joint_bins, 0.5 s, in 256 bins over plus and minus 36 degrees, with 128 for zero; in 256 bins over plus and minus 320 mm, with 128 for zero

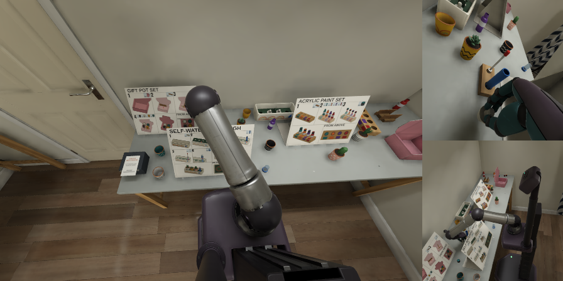R joints -30 60 -14 73 -16 74 138, 559 98 873, 0 0 -100, -34 -94 0, 8, tips 15 35 124, 24 56 125, 7 59 125, -10 41 57, -21 40 52. Torso joints 716. Base. Camera 13 151 1589, 54 -4 -84, -6 -100 0

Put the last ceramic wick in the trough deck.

129 105 124 136 119 134 108 0 128 128 128 128 128 128 128 128 128 128 129 127 128 128 128 128 128 128 128
